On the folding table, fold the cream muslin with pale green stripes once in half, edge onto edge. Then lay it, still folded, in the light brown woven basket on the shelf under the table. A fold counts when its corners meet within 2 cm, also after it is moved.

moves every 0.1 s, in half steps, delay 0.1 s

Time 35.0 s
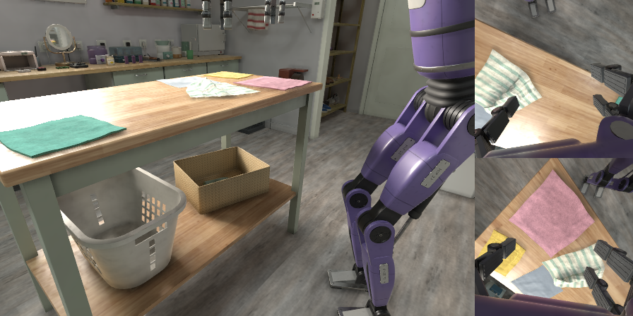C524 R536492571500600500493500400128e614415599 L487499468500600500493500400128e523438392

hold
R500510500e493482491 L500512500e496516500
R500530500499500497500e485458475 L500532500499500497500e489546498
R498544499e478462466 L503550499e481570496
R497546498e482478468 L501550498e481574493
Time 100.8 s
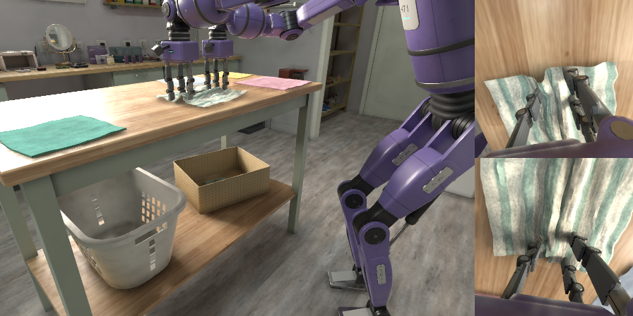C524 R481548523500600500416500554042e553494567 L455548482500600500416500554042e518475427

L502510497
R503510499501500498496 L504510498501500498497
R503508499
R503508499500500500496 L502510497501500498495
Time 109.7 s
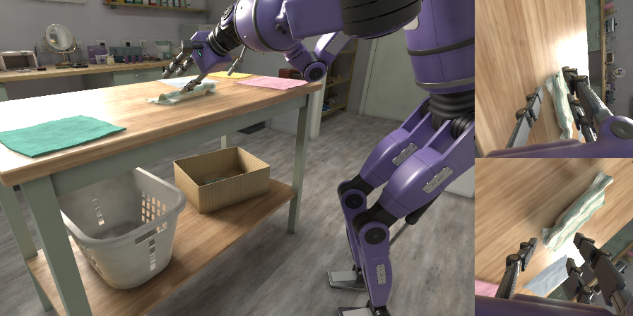C524 R485527514446584507417447483065e572531543 L458532456432559545451419532044e545488357

R487502511504470481500
R486500512504470481505
R488500512504470481500e470460536
R488500512504470481505e469450549
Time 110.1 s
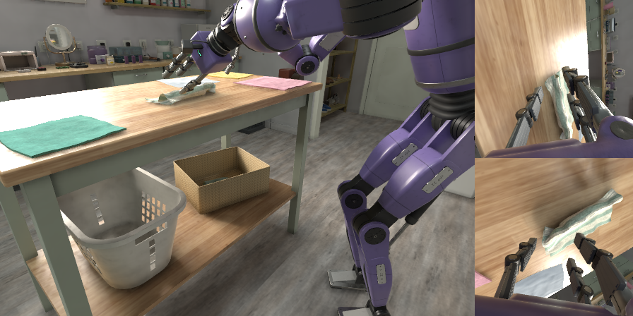C524 R482527516458591498416461462070e566523549 L458532456432559545451419532044e545488357

R487500513504470481500e470446547 L500500500
R486502512504470481500e468446542
R486502512504470481500e469444537
R488502512504470481503e470444531
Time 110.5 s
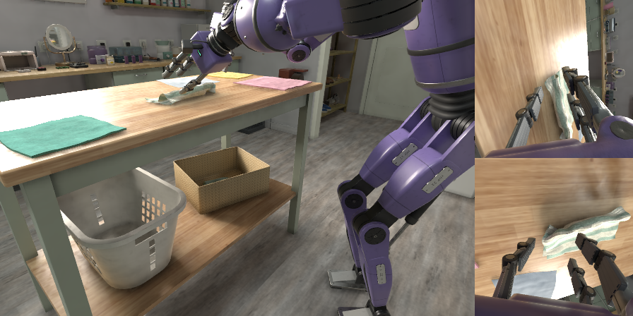C524 R479527519473596493423475441072e559511558 L458532456433559545451419532044e544488357

R488498512504470481500e470442527
R487500513504470481500e470442519
R488500512505472484500e472446516
R489500510504476486500e475450511
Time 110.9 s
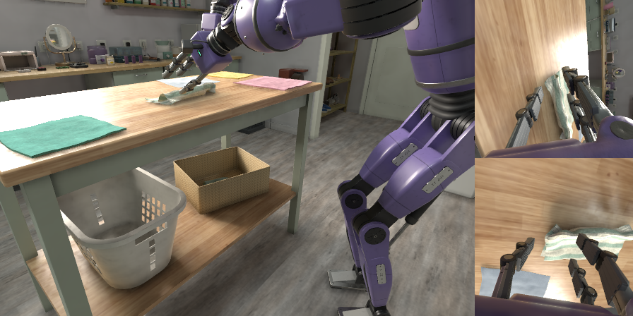C524 R476527522489599493436487424075e552498563 L458532456432559545451419532044e545488357

R493502508502484489500e482464508
R494498506501490494500e490476506
Re496490502
hold
